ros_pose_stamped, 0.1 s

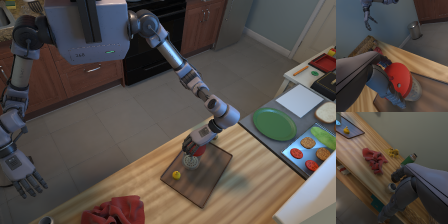R 441 -299 198, 0 0 -100, 86 50 0, 96, tips 15 -12 123, 26 105 124, 5 106 125, -16 106 122, -40 102 103. L 439 359 159, 1 1 -100, 0 100 1, 95, tips 16 9 124, 26 -101 125, 5 -101 126, -15 -95 122, -38 -94 107. Base. Camera 927 12 998, -63 25 -74, 30 95 7
right_pose: {position: {x: 0.4405, y: -0.2991, z: 0.1982}, orientation: {x: 0.499, y: 0.867, z: -0.001, w: 0.001}}
right_gripper: {position: 0.0960}
right_thumb: {thumb_x: 0.0150, thumb_y: -0.0121, thumb_z: 0.1230}
right_index: {index_x: 0.0259, index_y: 0.1055, index_z: 0.1244}
right_middle: {middle_x: 0.0050, middle_y: 0.1064, middle_z: 0.1253}
right_ring: {ring_x: -0.0161, ring_y: 0.1062, ring_z: 0.1217}
right_little: {little_x: -0.0397, little_y: 0.1020, little_z: 0.1032}
left_pose: {position: {x: 0.4393, y: 0.3588, z: 0.1587}, orientation: {x: -0.002, y: 1.000, z: 0.003, w: 0.004}}
left_gripper: {position: 0.0952}
left_thumb: {thumb_x: 0.0160, thumb_y: 0.0089, thumb_z: 0.1241}
left_index: {index_x: 0.0255, index_y: -0.1013, index_z: 0.1248}
left_middle: {middle_x: 0.0050, middle_y: -0.1013, middle_z: 0.1256}
left_ring: {ring_x: -0.0151, ring_y: -0.0954, ring_z: 0.1217}
left_little: {little_x: -0.0379, little_y: -0.0938, little_z: 0.1069}
base: {forward: 0.0000, left: 0.0000, turn_left: 0.000}

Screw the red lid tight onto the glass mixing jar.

right_pose: {position: {x: 0.4397, y: -0.2995, z: 0.1982}, orientation: {x: 0.499, y: 0.867, z: 0.000, w: 0.000}}
right_thumb: {thumb_x: 0.0150, thumb_y: -0.0120, thumb_z: 0.1231}
right_index: {index_x: 0.0259, index_y: 0.1054, index_z: 0.1244}
right_middle: {middle_x: 0.0050, middle_y: 0.1063, middle_z: 0.1253}
right_ring: {ring_x: -0.0161, ring_y: 0.1061, ring_z: 0.1218}
left_pose: {position: {x: 0.4390, y: 0.3573, z: 0.1547}, orientation: {x: 0.086, y: 0.996, z: -0.001, w: 0.000}}
left_gripper: {position: 0.0799}
left_thumb: {thumb_x: 0.0154, thumb_y: -0.0032, thumb_z: 0.1261}
left_index: {index_x: 0.0250, index_y: -0.0939, index_z: 0.1263}
left_middle: {middle_x: 0.0050, middle_y: -0.0978, middle_z: 0.1256}
left_ring: {ring_x: -0.0153, ring_y: -0.0956, ring_z: 0.1217}
left_little: {little_x: -0.0384, little_y: -0.0937, little_z: 0.1069}
